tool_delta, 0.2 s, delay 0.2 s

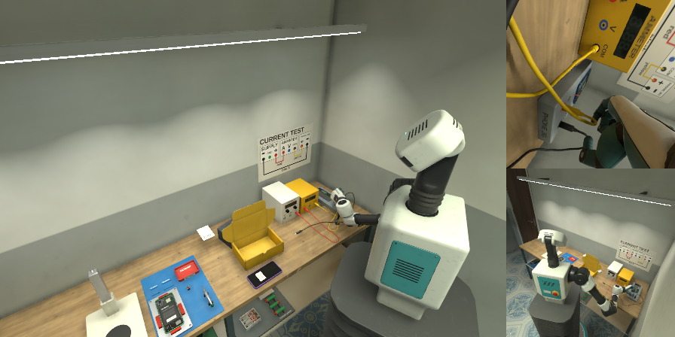R 497 911 1223, 70 33 63, -65 -4 75, 13, tips 17 27 107, 17 67 108, 7 43 74, -10 41 64, -22 40 58. Base. Camera 999, -2 50 87, 100 4 0

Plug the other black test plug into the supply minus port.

R448505453501504501499t500500500i500500500m500500500r500500502l500500500 B500500500
